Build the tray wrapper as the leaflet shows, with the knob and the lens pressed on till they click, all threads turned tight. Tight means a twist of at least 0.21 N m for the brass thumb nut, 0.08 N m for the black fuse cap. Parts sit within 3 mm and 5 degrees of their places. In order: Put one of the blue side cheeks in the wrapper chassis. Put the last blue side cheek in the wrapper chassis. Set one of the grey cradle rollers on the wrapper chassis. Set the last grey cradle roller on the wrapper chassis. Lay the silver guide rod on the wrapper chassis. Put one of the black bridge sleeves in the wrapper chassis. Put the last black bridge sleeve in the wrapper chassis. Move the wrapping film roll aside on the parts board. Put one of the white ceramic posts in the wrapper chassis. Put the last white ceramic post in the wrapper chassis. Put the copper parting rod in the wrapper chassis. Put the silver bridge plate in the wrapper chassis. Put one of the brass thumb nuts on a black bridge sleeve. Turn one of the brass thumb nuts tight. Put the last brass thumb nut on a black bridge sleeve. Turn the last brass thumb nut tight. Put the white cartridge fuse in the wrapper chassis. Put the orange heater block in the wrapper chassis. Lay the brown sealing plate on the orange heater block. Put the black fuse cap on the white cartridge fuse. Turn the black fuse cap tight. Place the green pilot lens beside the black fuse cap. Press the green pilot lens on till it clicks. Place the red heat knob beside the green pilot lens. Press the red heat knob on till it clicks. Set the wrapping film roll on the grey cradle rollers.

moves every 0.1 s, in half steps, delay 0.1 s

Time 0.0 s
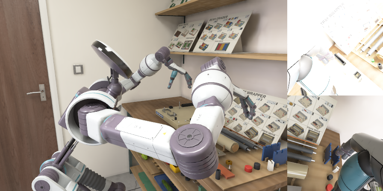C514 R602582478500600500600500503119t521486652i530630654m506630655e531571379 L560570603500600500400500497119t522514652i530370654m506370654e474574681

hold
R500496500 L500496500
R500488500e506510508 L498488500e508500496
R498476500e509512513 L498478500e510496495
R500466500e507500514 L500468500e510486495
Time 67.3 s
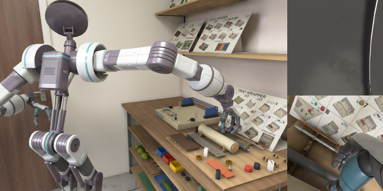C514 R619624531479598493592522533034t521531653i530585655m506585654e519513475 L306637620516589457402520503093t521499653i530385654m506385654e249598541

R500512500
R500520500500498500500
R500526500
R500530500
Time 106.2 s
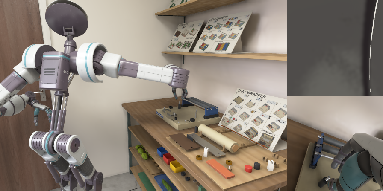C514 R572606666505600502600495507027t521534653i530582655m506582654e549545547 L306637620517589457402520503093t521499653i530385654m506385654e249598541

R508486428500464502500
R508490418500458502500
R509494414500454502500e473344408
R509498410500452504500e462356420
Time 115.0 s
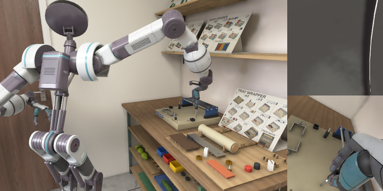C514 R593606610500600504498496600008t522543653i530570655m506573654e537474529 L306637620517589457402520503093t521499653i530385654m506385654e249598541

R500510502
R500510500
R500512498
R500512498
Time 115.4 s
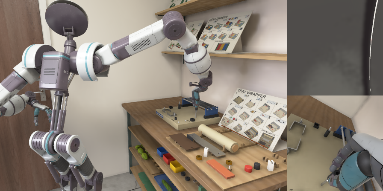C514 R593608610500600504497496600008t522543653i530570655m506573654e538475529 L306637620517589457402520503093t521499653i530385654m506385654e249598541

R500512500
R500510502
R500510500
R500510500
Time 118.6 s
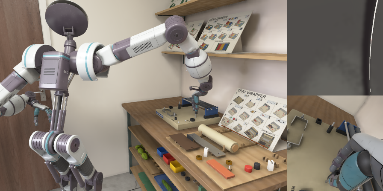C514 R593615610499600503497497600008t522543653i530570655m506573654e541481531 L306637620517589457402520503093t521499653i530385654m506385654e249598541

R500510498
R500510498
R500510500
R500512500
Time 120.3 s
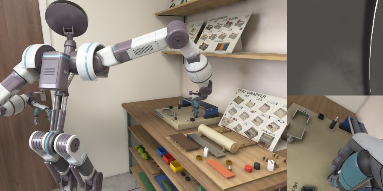C514 R593623610499600503497497600008t522543653i530570655m506573654e543487530 L306637620517589457402520503093t521499653i530385654m506385654e249598541

Rt500499500i500501500m500501500
hold
Rt500499500i500501500m500501500
Ri500501500m500502500
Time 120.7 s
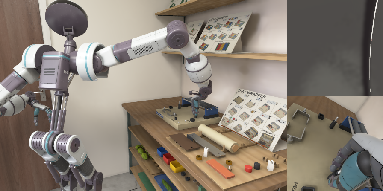C514 R593623610499600503497497600012t521541653i530571655m506574654e543487531 L306637620517589457402520503093t521499653i530385654m506385654e249598541

Rt500496500i500504500m500505500
Rt500492499i500511499m500509500
Rt500494500m500507501
Rt500497500i500506500m500503500
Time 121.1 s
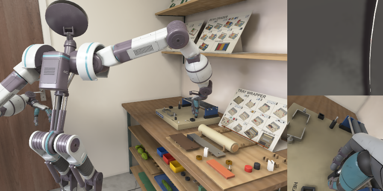C514 R593623610499600503497497600023t521536653i530578654m505580654e543487531 L306637620516589457402519503093t521499653i530385654m506385654e249598541

R500498500
R500492500t500501500m500499500
R500484500
R500474500
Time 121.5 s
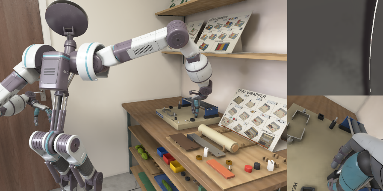C514 R593622610499600503497497600027t521534653i530582654m505582654e543486531 L306637620516589457402519503093t521499653i530385654m506385654e249598541

R500464498
R500454498
R500450498
R500450494
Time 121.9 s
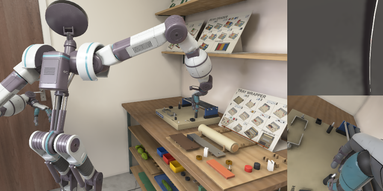C514 R593613610499600503498497600027t521535653i530582654m505581654e541480531 L306637620516589457402519503093t521499653i530385654m506385654e249598541

R501454482t500497500i500503500m500503500
R506462462t500493500i500506500m500507500
R507474438498500502500t500490500i499509500m500510500
R511486414t500489500i499511500m500511500
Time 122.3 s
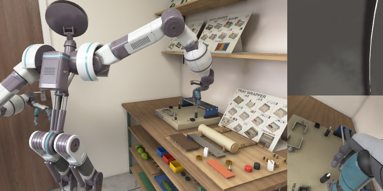C514 R594604604499600503497497600035t521530653i530586654m505586654e537472529 L306637620517589457402520503093t521499653i530385654m506385654e249598541

R512498396498502500500t500489500i500511500m500511500
R512506388498504500500t500489500i500511500m500511500
R512510392498508500500t500490500i500510500m500510500
R511512400498516500500
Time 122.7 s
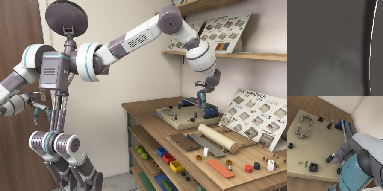C514 R596604581499600502500498600062t521517653i530599655m505600654e533469521 L306637620517589457402520503093t521499653i530385654m506385654e249598541

R509512412498526500500i500503500
R506510424498534500500
R506508434498540500500
R505510438498544500500
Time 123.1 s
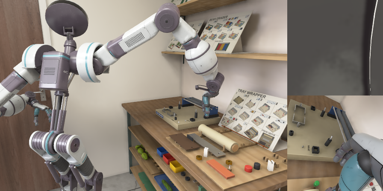C514 R598606563499600502521498598072t521512653i530604655m505604654e529468513 L306637620517589457402520503093t521499653i530385654m506385654e249598541

R505510440498544500500
R505512442498544500500
R507512440498546500500
R505510440498546498500
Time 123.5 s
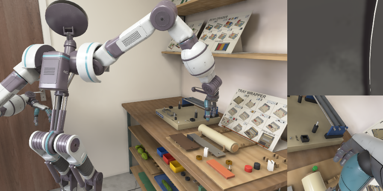C514 R599608550499600501553500585072t521512653i530604655m505604654e524466505 L306637620517589457402520503093t521499653i530385654m506385654e249598541

R505510442498544498500
R505512442498544500500
R507512442498544500500
R507514444498544498500
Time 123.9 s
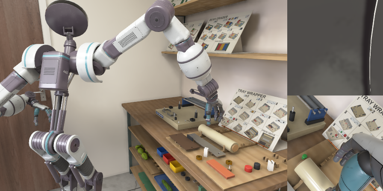C514 R600611536499600500578500562072t521512653i530604655m505604654e518467495 L306637620517589457402520503093t521499653i530385654m506385654e249598541

R505516448498540498500
R502516458500532500500
R502514470500522500500
R503512484498514500500
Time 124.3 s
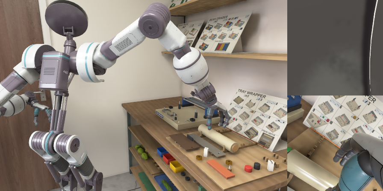C514 R601614526499600501592501538072t521512653i530604655m505604654e511474482 L306637620517589457402520503093t521499653i530385654m506385654e249598541

R502508494
R502504498498502498500
hold
R500500500
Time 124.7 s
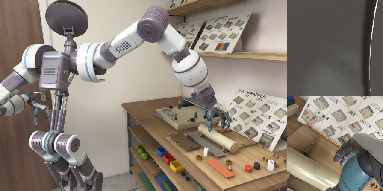C514 R601616525500600500594500534072t521512653i530604655m505604654e510478477 L306637620517589457402520503093t521499653i530385654m506385654e249598541

hold
R500502500
R500510500
R500520498
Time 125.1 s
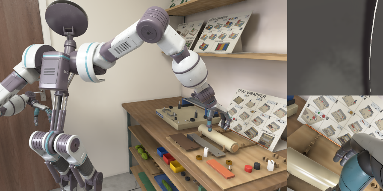C514 R601616525500600500594500534072t521512653i530604655m505604654e509479477 L306637620517589457402520503093t521499653i530385654m506385654e249598541

R502530498
R500538500
R500542502e509538490
R500538500e508536492
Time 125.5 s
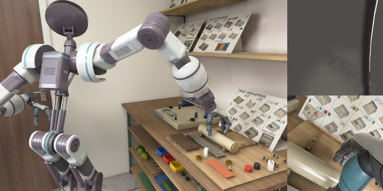C514 R601624524500600500594500534072t521512653i530604655m505604654e510485474 L306637620517589457402520503093t521499653i530385654m506385654e249598541

R500528500e503530490
R500518500e500522492
R500508500
hold
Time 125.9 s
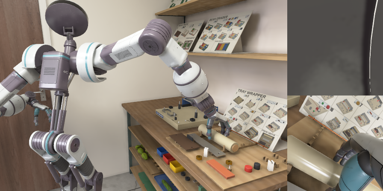C514 R601629524500600500594500534072t521512653i530604655m505604654e511492473 L306637620517589457402520503093t521499653i530385654m506385654e249598541

hold
Rt500504500i500497500m500497500
Rt500506500i500495500m500495500
Ri500495500
Rt500504500i500495500m500495500
Rt500504500i500495500m500495500
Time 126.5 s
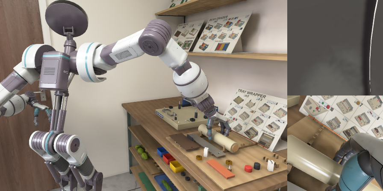C514 R601629524500600500594500534063t521517653i530600655m505600654e511492473 L306637620516589457402519503093t521499653i530385654m506385654e249598541

Ri500495500m500495500
Rt500503500i500495500m500495500
Rt500499500i500499500m501500500
Rt501507499i500496499m500498499
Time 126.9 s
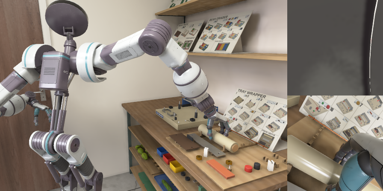C514 R601629524500600500594500534055t521520653i530595655m505595655e511492473 L306637620516589457402519503093t521499653i530385654m506385654e249598541

Rt501517498i500491499m500496499
Rt502524495i500485497m500492498
Rt501522496
Rt502523495i500483497m500490498
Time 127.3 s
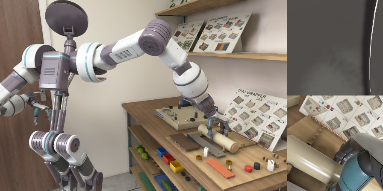C514 R601629524500600500594500534052t522522653i530594654m506595654e511492473 L306637620516589457402519503093t521499653i530385654m506385654e249598541

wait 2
R500494500
R498488500
R498478500
R500468500
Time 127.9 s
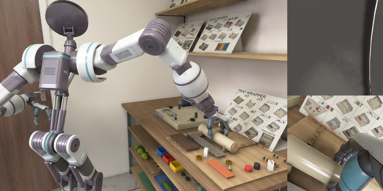C514 R601628524500600500594500534052t522522653i530594654m505594654e511491473 L307637620516589457402519503093t521499653i530385654m506385654e249598541

R502456500
R504454502
R516462507
R531472512
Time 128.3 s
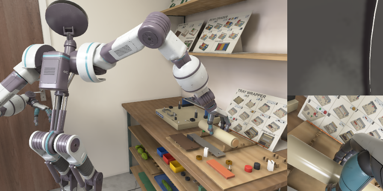C514 R602621524500600500594500534052t522522653i530594654m505594654e510483476 L306637620516589457402519503093t521499653i530385654m506385654e249598541

R547488517
R557502521
R555512521
R547516519
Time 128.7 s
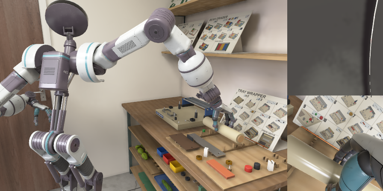C514 R611618528500600500594500534052t522522653i530594654m505594654e518479487 L306637620516589457402519503093t521499653i530385654m506385654e249598541

R529512512
R514506505
R504500500
hold
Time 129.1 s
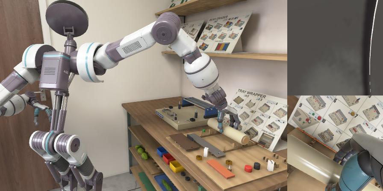C514 R618622531499600499594501534052t522522653i530594654m505594654e525482494 L307637620516589457402519503093t521499653i530385654m506385654e249598541

R500496500
hold
hold
R498500500
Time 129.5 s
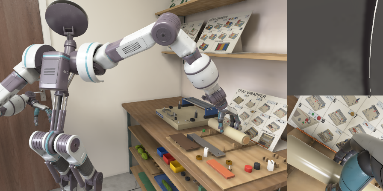C514 R619622531500600500594500534052t522522653i530594654m505594654e525482493 L307637620516589457402519503093t521499653i530385654m506385654e249598541

R498504500t501524495i500485497m501492498
R500506500
R500506500
R498508500
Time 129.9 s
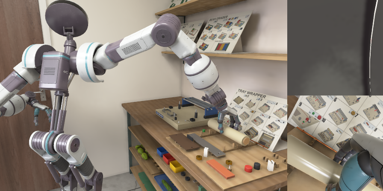C514 R619623531500600500594500534052t522522653i530594654m506594654e525484493 L306637620516589457402519503093t521499653i530385654m506385654e249598541

R498506500
R500504500
R500504500
R498508500
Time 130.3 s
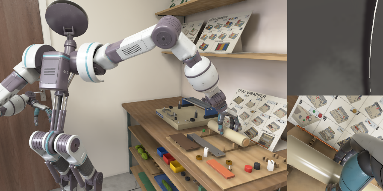C514 R619625531500600500594500534052t522522653i530594654m506594654e525486492 L307637620516589457402519503093t521499653i530385654m506385654e249598541

R498508500
R500496500
hold
hold
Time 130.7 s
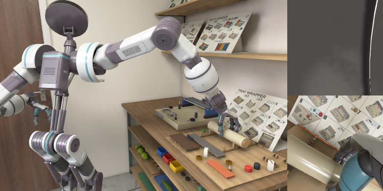C514 R619626531500600499594500534052t522522653i530594654m506594654e525487491 L306637620517589457402520503093t521499653i530385654m506385654e249598541

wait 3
Rt501522496
R498500500t500511499i500493499m500496499
Rt500500499i500501500m500500501
Rt500499500m500501500
